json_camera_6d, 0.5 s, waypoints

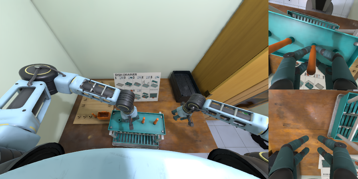R 307 189 628, 0 56 83, -100 5 -3, 22, tips 19 -19 131, 19 19 131, -19 19 131, -19 -19 131. L -22 169 540, 6 57 82, -98 18 -6, 6, tips 19 12 129, 19 -11 130, -19 -5 130, -19 3 131. Base. Camera 833, 0 -57 -82
{"right": {"position": [0.307, 0.189, 0.628], "rotation": [0.057, 0.824, -0.564, -0.998, 0.048, -0.031], "gripper": 0.022, "thumb": [0.019, -0.019, 0.131], "index": [0.019, 0.019, 0.131], "middle": [-0.019, 0.019, 0.131], "ring": [-0.019, -0.019, 0.131]}, "left": {"position": [-0.022, 0.169, 0.540], "rotation": [0.183, 0.804, -0.566, -0.981, 0.183, -0.058], "gripper": 0.006, "thumb": [0.019, 0.012, 0.129], "index": [0.019, -0.011, 0.130], "middle": [-0.019, -0.005, 0.130], "ring": [-0.019, 0.003, 0.131]}, "base": [0.000, 0.000, 0.000]}

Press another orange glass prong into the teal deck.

{"right": {"position": [0.308, 0.188, 0.628], "rotation": [0.057, 0.823, -0.565, -0.998, 0.048, -0.031], "gripper": 0.022, "thumb": [0.019, -0.019, 0.130], "index": [0.019, 0.020, 0.131], "middle": [-0.019, 0.019, 0.131], "ring": [-0.019, -0.020, 0.131]}, "left": {"position": [-0.022, 0.175, 0.550], "rotation": [0.185, 0.807, -0.561, -0.981, 0.182, -0.062], "gripper": 0.000, "thumb": [0.018, -0.020, 0.107], "index": [0.019, 0.034, 0.088], "middle": [-0.019, 0.038, 0.086], "ring": [-0.019, -0.042, 0.083]}, "base": [0.000, 0.000, 0.000]}
